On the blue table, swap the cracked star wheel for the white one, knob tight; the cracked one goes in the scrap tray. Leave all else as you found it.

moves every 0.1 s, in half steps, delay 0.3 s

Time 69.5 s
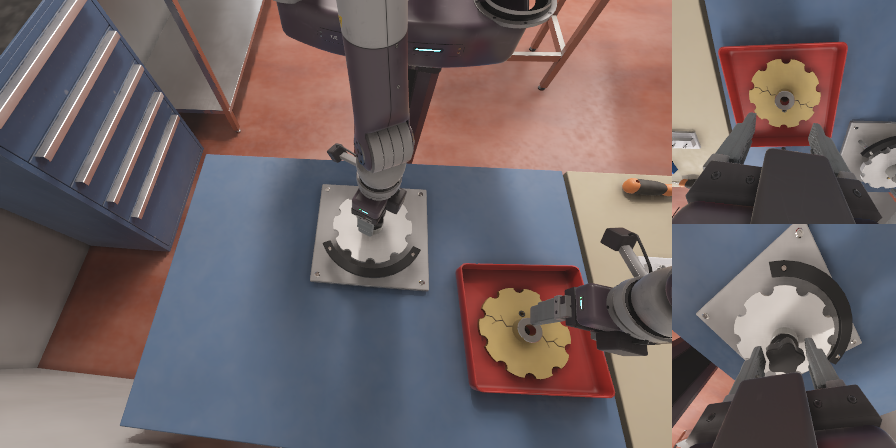C566 R509640312500600500459500409058e497521344 L580630260500600500403500525076e574524311

R499500501499392499500
R497500503499400499500
R499498504499438501500
R500498503499486501460
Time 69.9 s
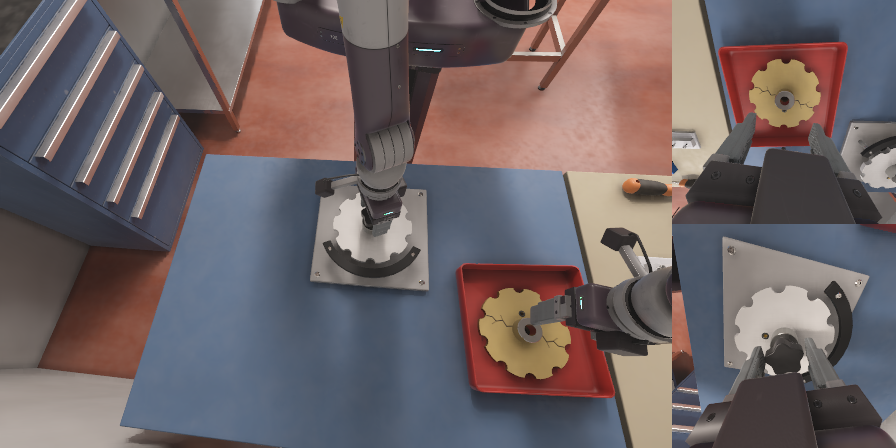C566 R509640311500600500549500413058e497521343 L580630260500600500403500525076e574524311

R499498501500544500460
R499500501501588499460
R499498501499606499490
R499498501500610500490
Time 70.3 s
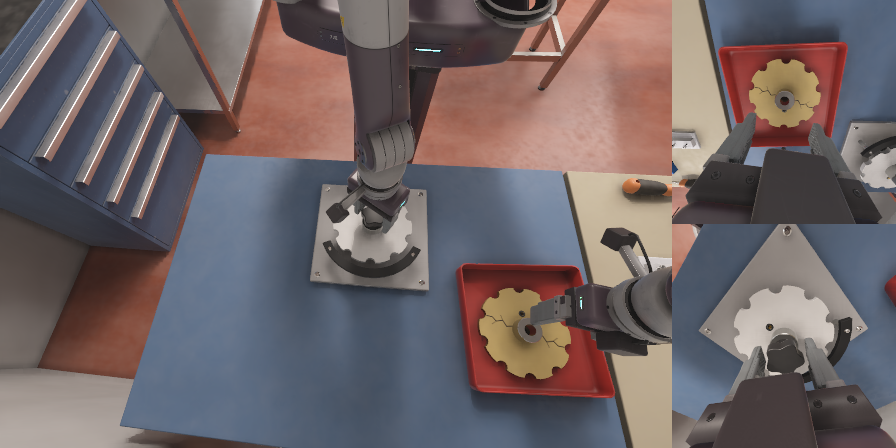C566 R509640312500600500577500436047e498521344 L580630260500600500403500525076e574524311

R497498503500608500490
R497498503499608499500
R497498503499610499500
R497498503500610500500
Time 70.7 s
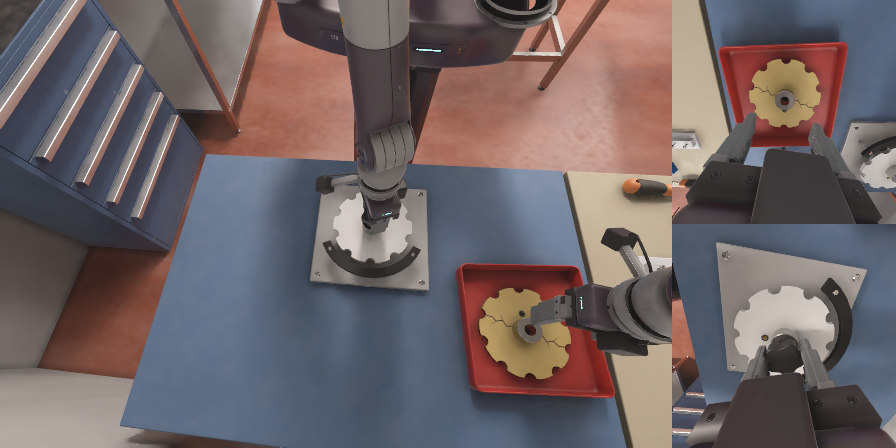C566 R509640312500600500514500401046e498521343 L580630260500600500403500525076e574524311

R499498504500608500500
R497498506500608500500
R497498506500608500500
R499498507500608500500
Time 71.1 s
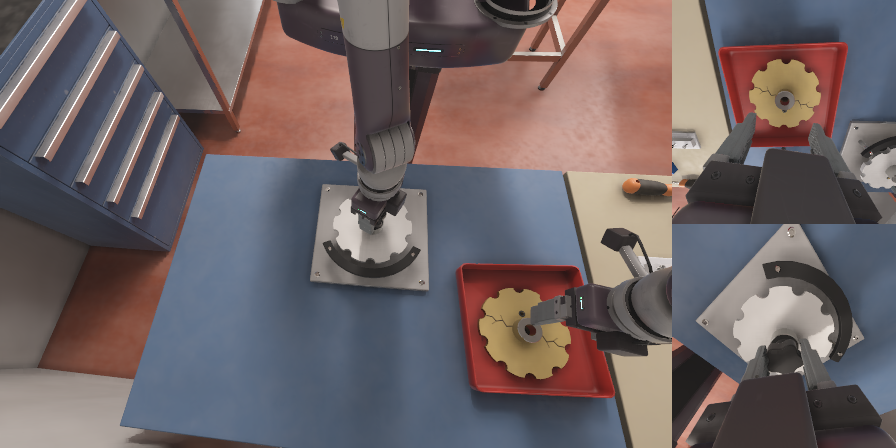C566 R509640311500600500436500423046e497521343 L580630260500600500403500525076e574524311

R500498506499608499500
R500498506500608497500
R500500506501608499500
R500500506499608499500
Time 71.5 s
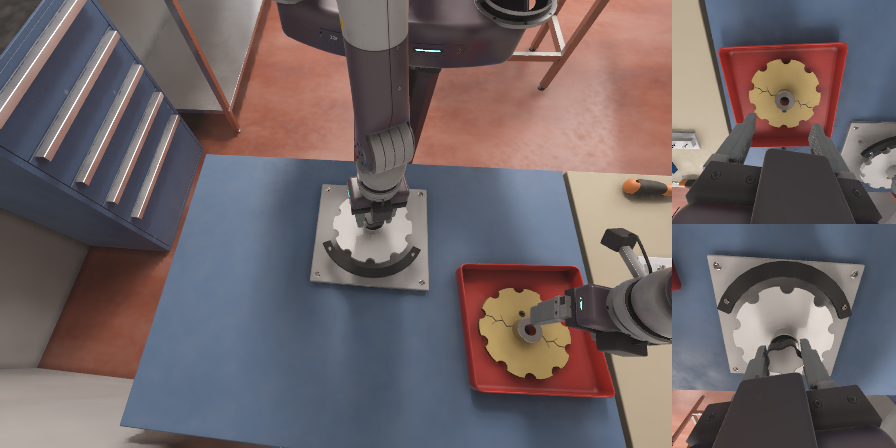C566 R509640311500600500400500506046e497521344 L580630260500600500403500525076e574524311

R503498506499608499500
R503500506500610497500
R503500506500608497500
R501498504499608499500
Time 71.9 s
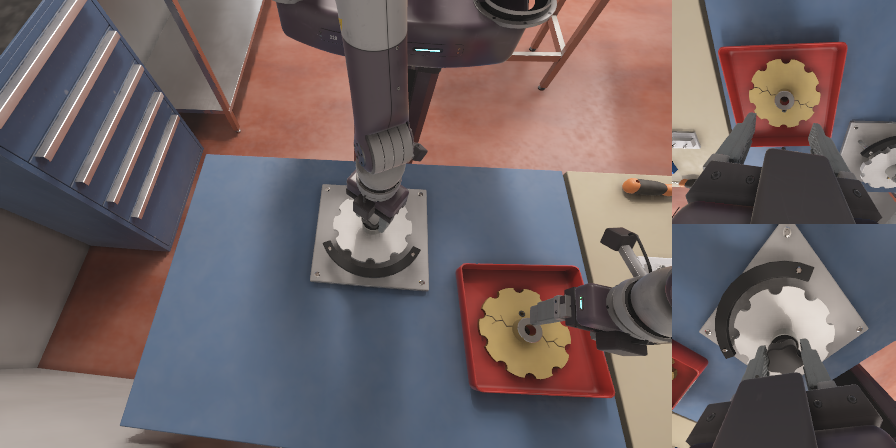C566 R509640311499600500429500571046e497522343 L580630260500600500403500525076e574524311

R503498503499608499500
R503498503499608499500
R503498503499608499500
R503498503500602500500
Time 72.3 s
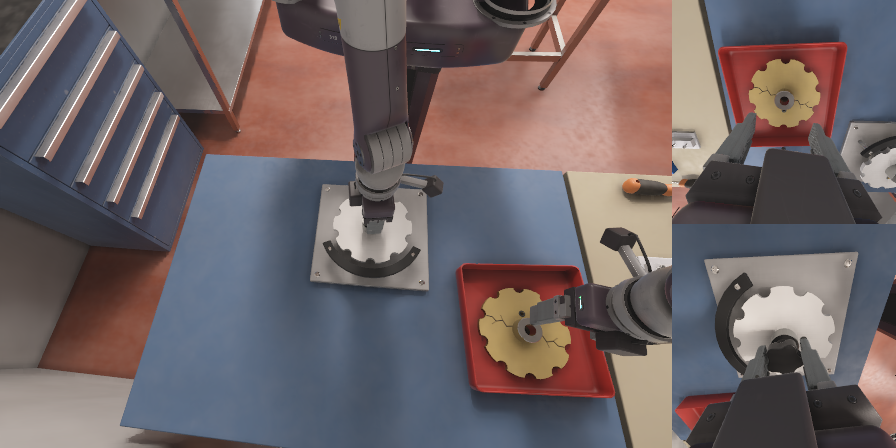C566 R509640312500600500505500600045e497522343 L580630260500600500403500525076e574524311

R501498501500564500500
hold
hold
hold
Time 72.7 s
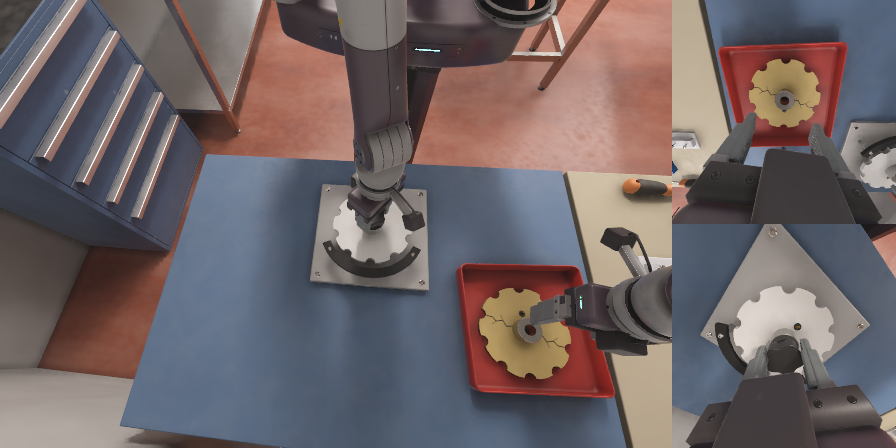C566 R509640312500600500576500565045e497522343 L580630261500600500403500525076e574524311

R501498501499456499515
R501498501499412499513
R501498501500398500500
R500500503500396500500
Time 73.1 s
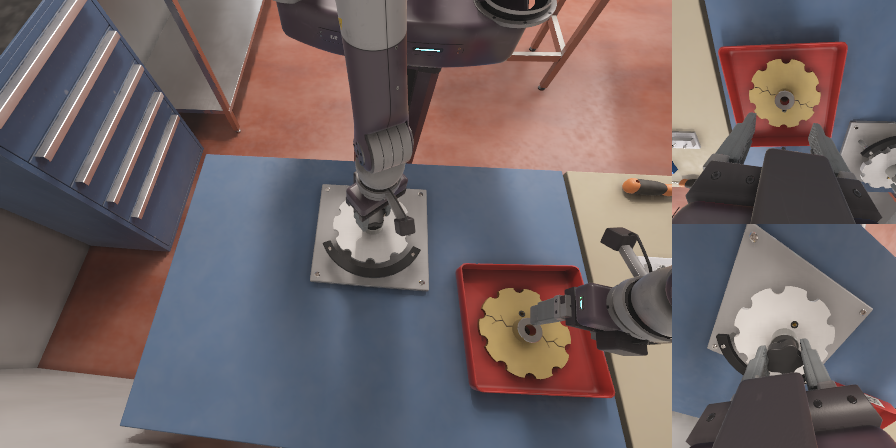C566 R509640312500600500579500561046e497522343 L580630261500600500403500525076e574524311

R499500501500396500500
R497498503500398500500
R497498503500400500500
R499498501500398500500
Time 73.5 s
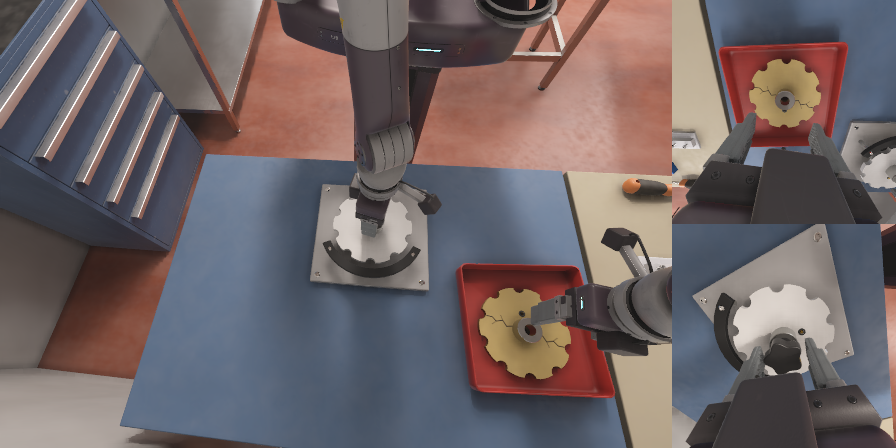C566 R509640312500600500523500597059e497522343 L580630260500600500403500525076e574524311

R500498503500398500500
R500498503500398500500
R499498501500398500500
R497498503500398500500
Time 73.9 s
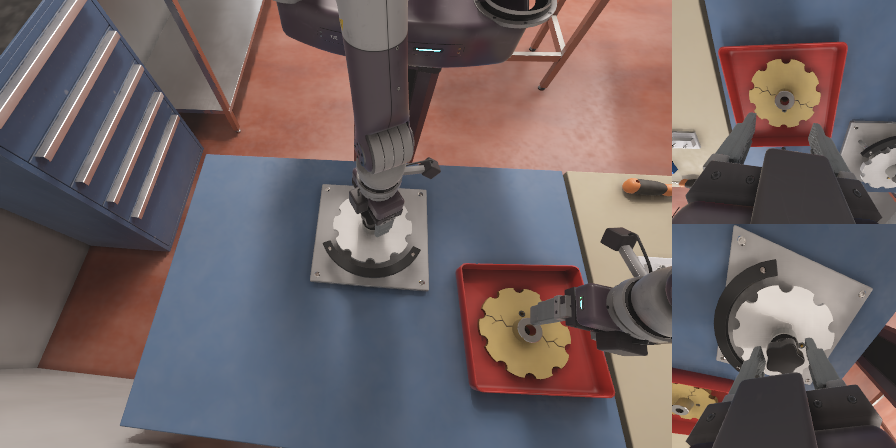C566 R509640312500600500448500585059e497522343 L580630260500600500403500525076e574524311

R497498503500398500500
R499498501500398500500
R499498501500398500500
R500500503500398500500
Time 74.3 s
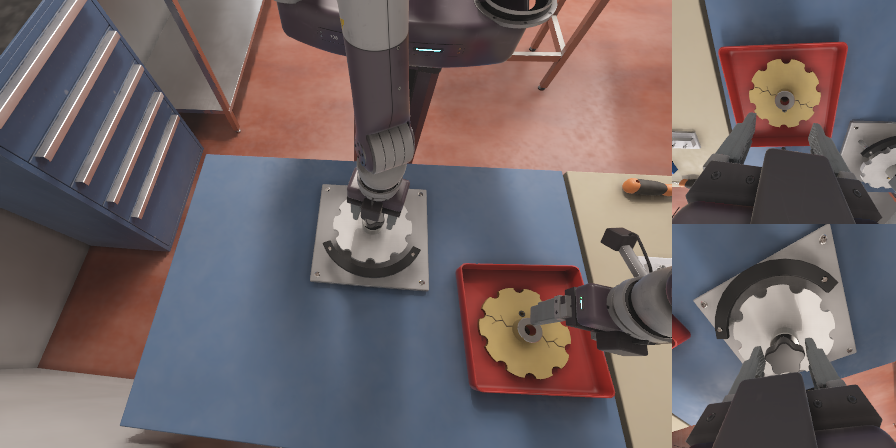C566 R509640312500600500403500523059e497522343 L580630260500600500403500525076e574524311

R499500504500400500500
R497498503499398499500
R499498501499398499500
R499498501499398501500
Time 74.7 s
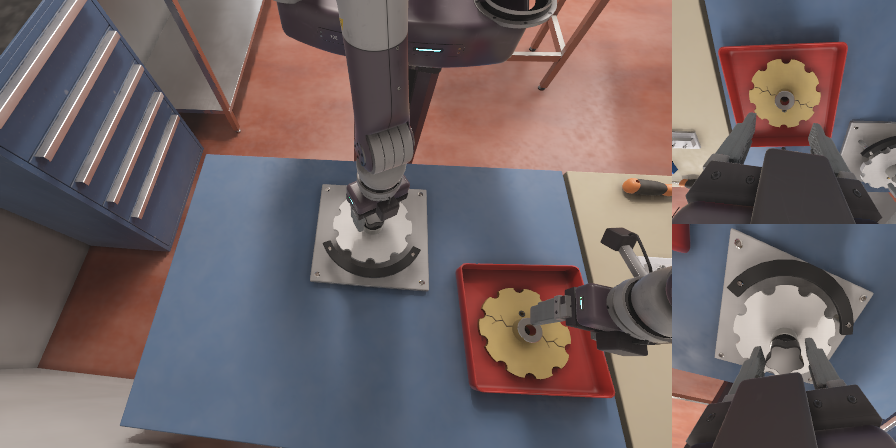C566 R509641312500600500415500448059e497522343 L580630260500600500403500525076e574524311

R500498503499398501500
R500498503500398500500
R497498503500398500500
R497498503500398500500
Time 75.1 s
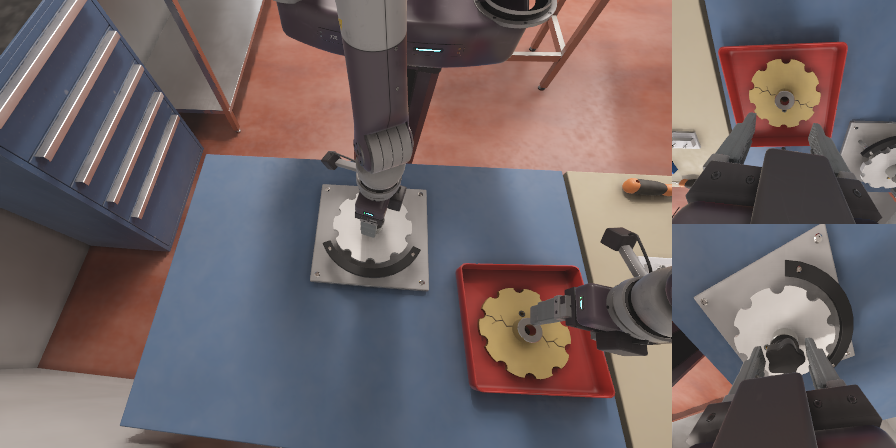C566 R509641312500600500476500403059e497522343 L580630260500600500403500525076e574524311

R499498501500398500500
R499498501497406500500
R499498501497442500500
R500498503500488500460
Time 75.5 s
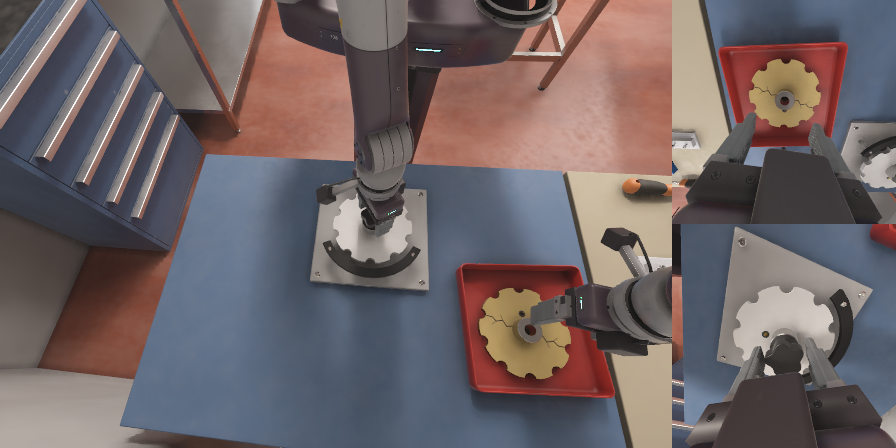C566 R509640312500600501560500420059e497522343 L580630260500600500403500525076e574524311

R499498504500542500460
R497498503500584500460
R499498501500600500490
R499498501499602499490
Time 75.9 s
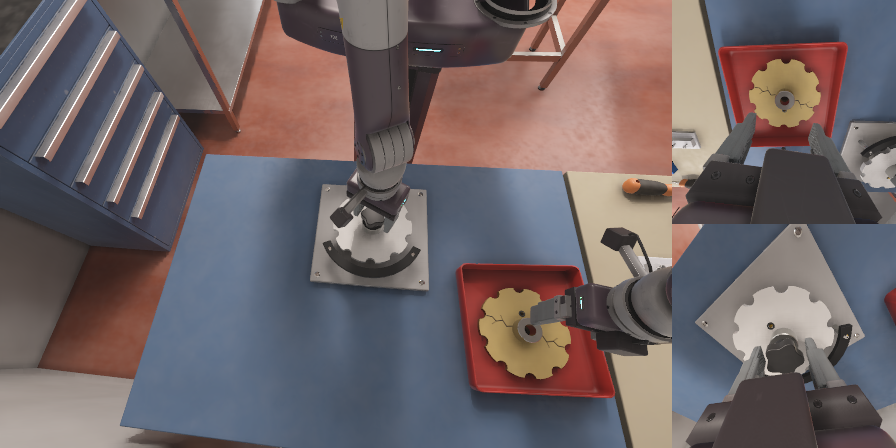C566 R509640312500600500583500445059e497522344 L580630261500600500403500525076e574524311

R499498501499602499490
R497498503500602500500
R497498503500602500500
R497498503500602500500
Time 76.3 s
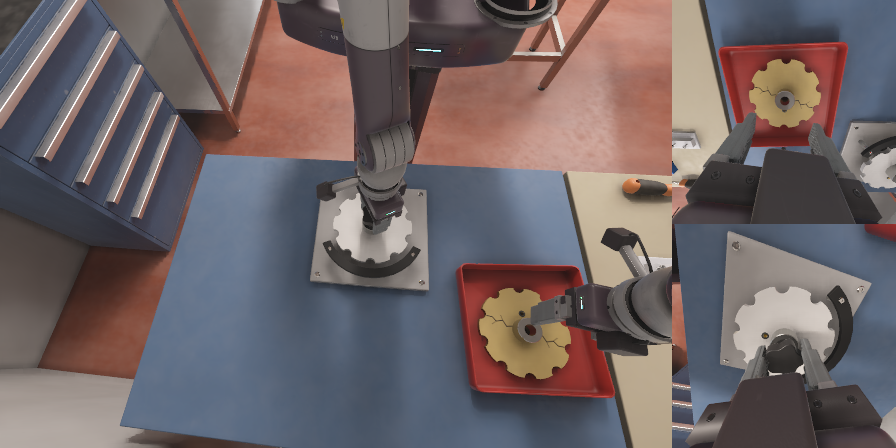C566 R509640312500600500528500404046e497522344 L580630260500600500403500525076e574524311

R499498504500602500500
R499498504499602499500
R499498504499602499500
R497498506500602500500
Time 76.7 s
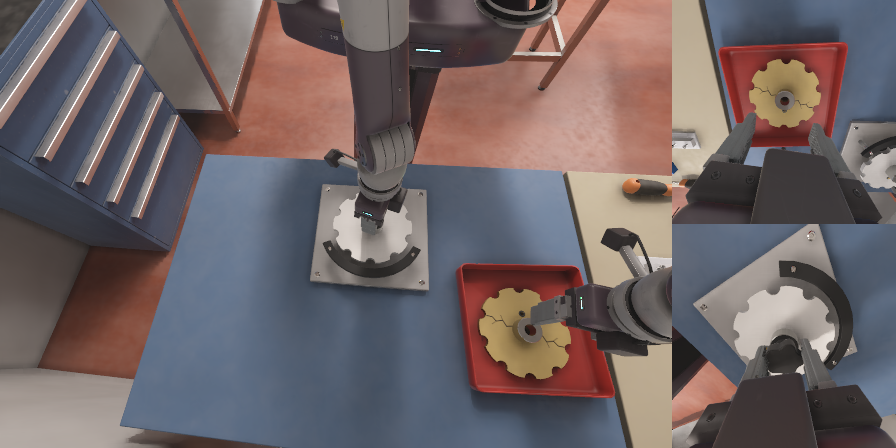C566 R509641311500600500452500412046e497522344 L580630260500600500403500525076e574524311

R499498507500602500500
R500498506500602500500
R500498506501602499500
R500498506500602497500
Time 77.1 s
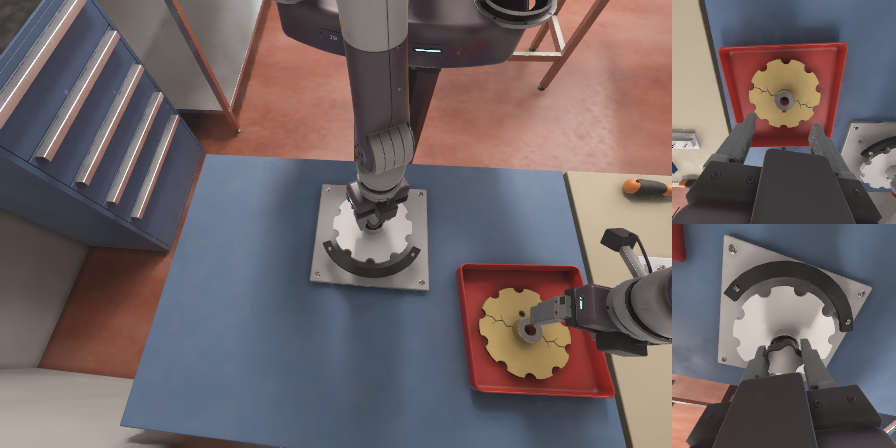C566 R509641311500600500404500472046e497522344 L580630260500600500403500525076e574524311

R500498506500602500500
R500498506499602499500
R503498506499602499500
R503498506499602499500
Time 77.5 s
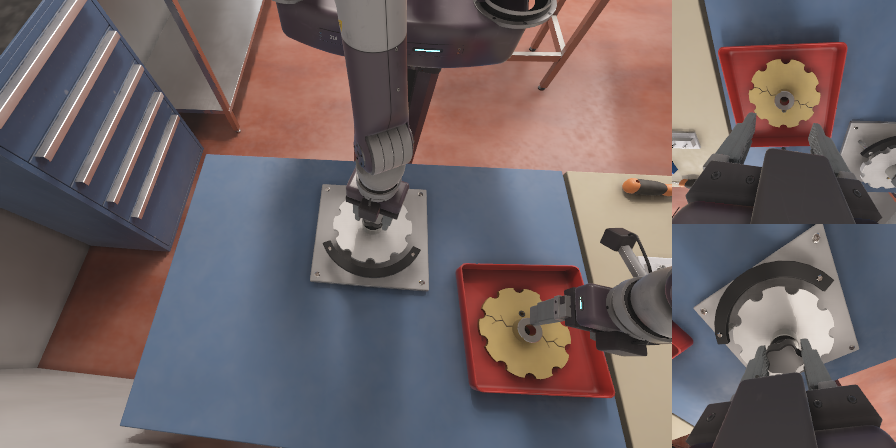C566 R509641311500600500417500556046e497522343 L580630260500600500403500525076e574524311

R503498506499602499500
R503498503499602499500
R503498503499602499500
R503498503499602499500
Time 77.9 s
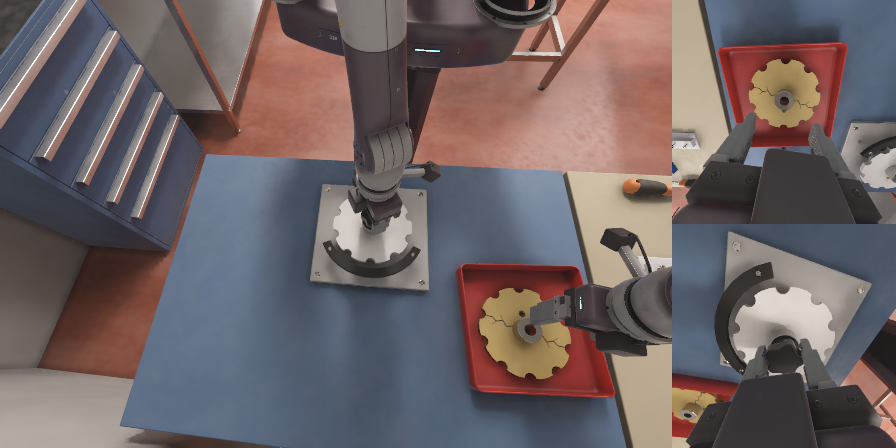C566 R509641311500600500472500596046e497522344 L580630260500600500403500525076e574524311

R503498503499602499500
R503498503499594499500
R501498501499558499500
R501498501499520499500
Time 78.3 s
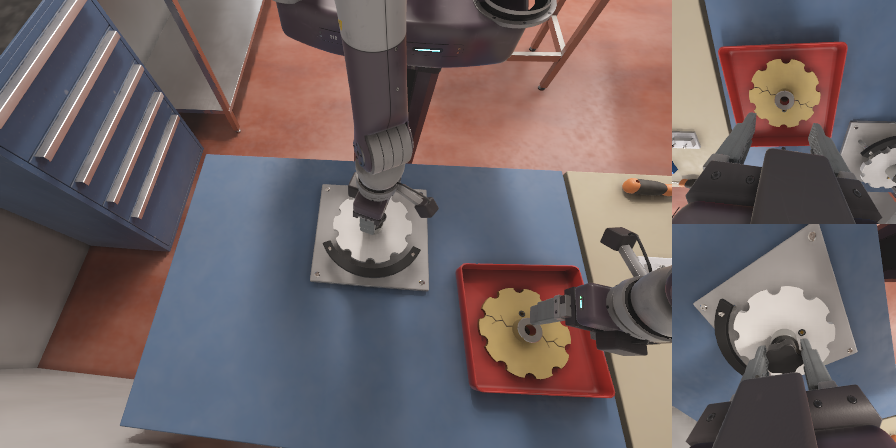C566 R509641312500600500548500588046e497522344 L580630261500600500403500525076e574524311

hold
hold
R499498501500500500500
hold
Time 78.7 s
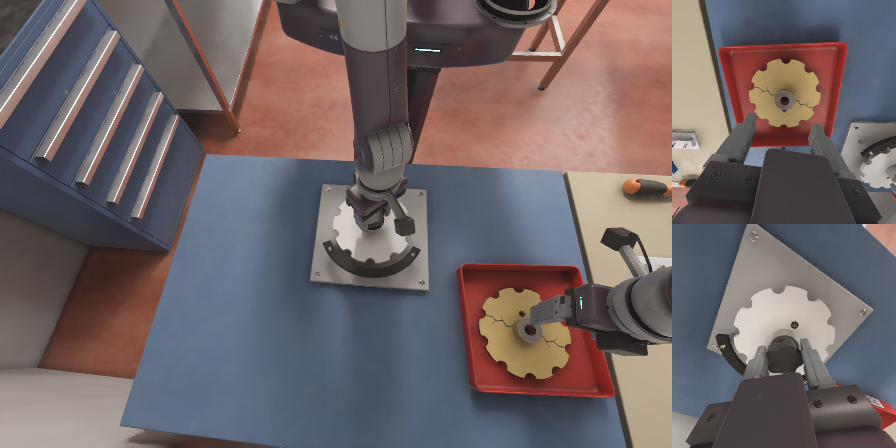C566 R509641312500600500582500558046e497522344 L580630260500600500403500525076e574524311

hold
hold
R501498501499454499515
R501498501499410499512
R501498501500396500500
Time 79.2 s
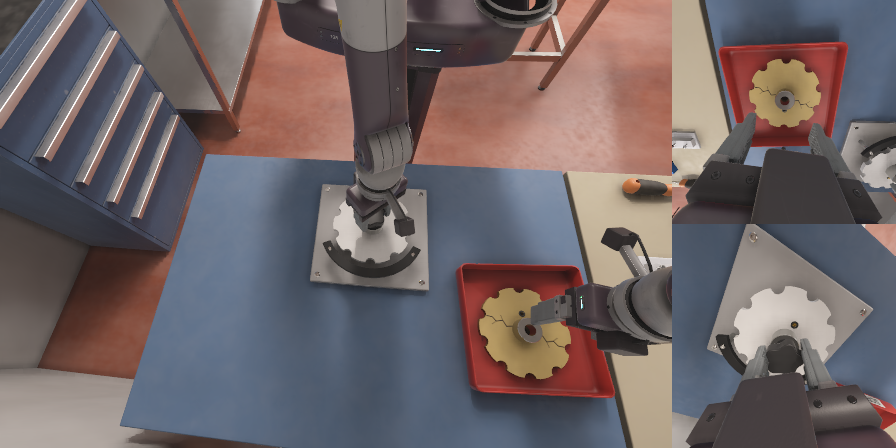C566 R509641312500600501582500557046e497522343 L580630261500600500403500525076e574524311

R500500503500396500500
R500498503500396500500
R499498501500396500500
R499498501499396499500
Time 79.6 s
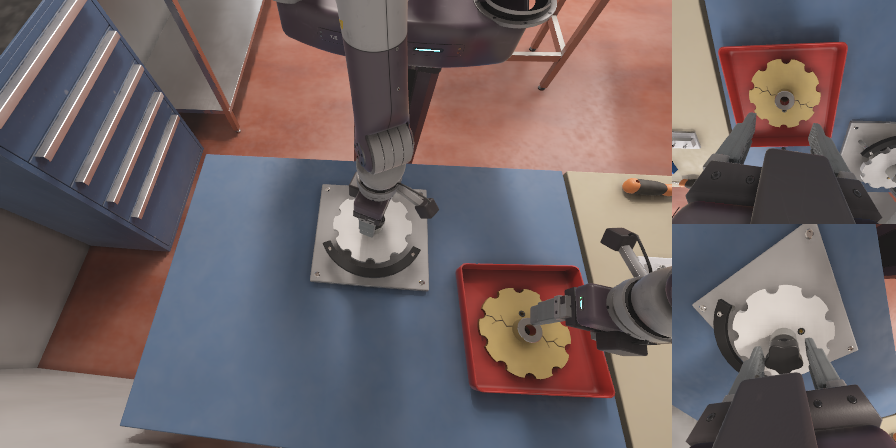C566 R509641312500600500532500595058e497522344 L580630260500600500403500525076e574524311

R497498503499396499500
R497498503500396500500
R499498501500396500500
R499498501500396500500
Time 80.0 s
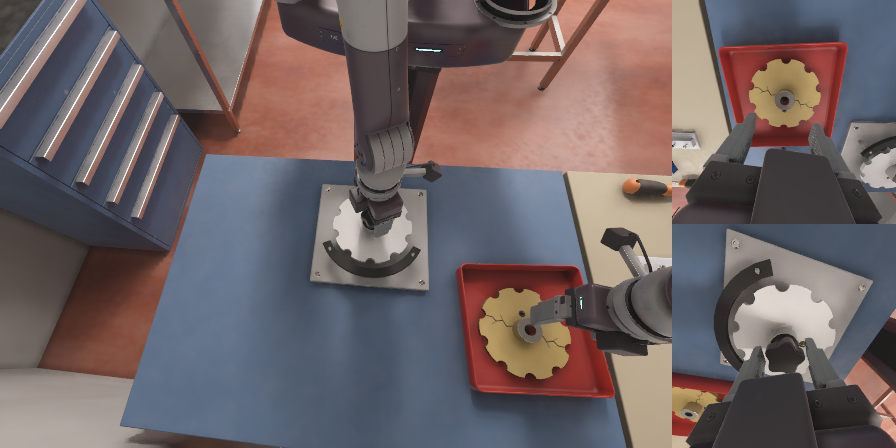C566 R509641312500600500445500584058e497522344 L580630260500600500403500525076e574524311

R499498501499394501500
R499500504499396501500
R499500504500396500500
R499498501500396500500
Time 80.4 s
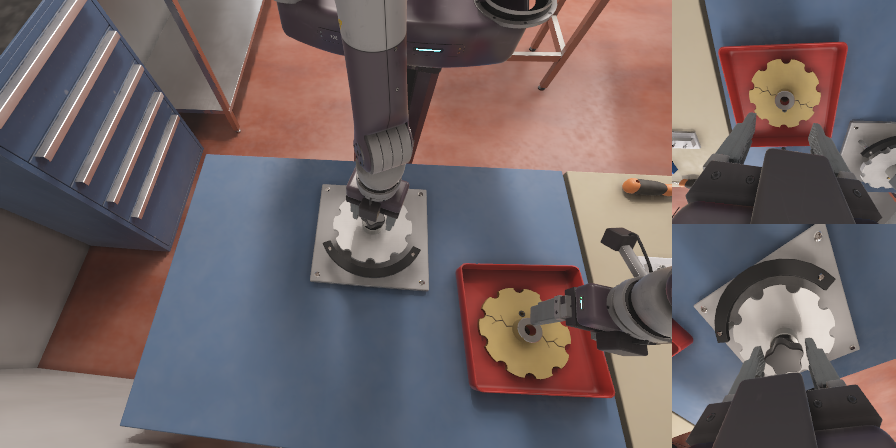C566 R509641311500600500402500519058e497522344 L580630260500600500403500525076e574524311

R499498501500396500500
R499498501500396500500
R497498503499396501500
R499498504499396501500
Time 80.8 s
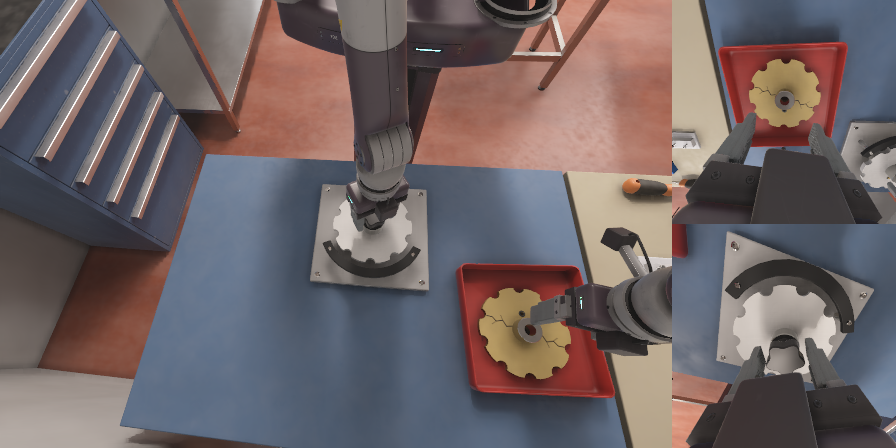C566 R509641312500600500413500451058e497522344 L580630260500600500403500525076e574524311

R500498503500396500500
R499498501500396500500
R499498501500396500500
R497498503500396500500
